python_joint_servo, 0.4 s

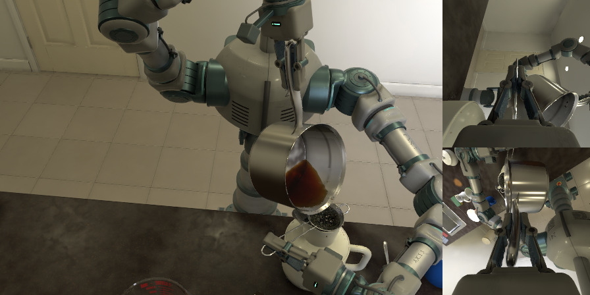R joints 149 14 -84 78 -43 99 113, 323 40 481, 17 23 -96, -55 -79 -29, 13. L joints 81 33 -77 75 -12 81 4, 485 27 208, -51 -86 0, 1 0 100, 1. Torso joints 337. Base. Camera 930 -23 905, -70 -8 -71, -11 99 0
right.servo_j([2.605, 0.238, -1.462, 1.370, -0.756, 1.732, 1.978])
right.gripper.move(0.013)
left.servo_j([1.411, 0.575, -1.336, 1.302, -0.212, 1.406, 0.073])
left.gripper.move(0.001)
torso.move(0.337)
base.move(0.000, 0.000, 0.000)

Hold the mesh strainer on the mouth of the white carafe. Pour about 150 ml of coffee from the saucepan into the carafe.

right.servo_j([2.614, 0.446, -1.420, 1.665, -0.780, 1.561, 2.063])
right.gripper.move(0.000)
left.servo_j([1.403, 0.574, -1.333, 1.298, -0.212, 1.412, 0.059])
left.gripper.move(0.000)
torso.move(0.338)
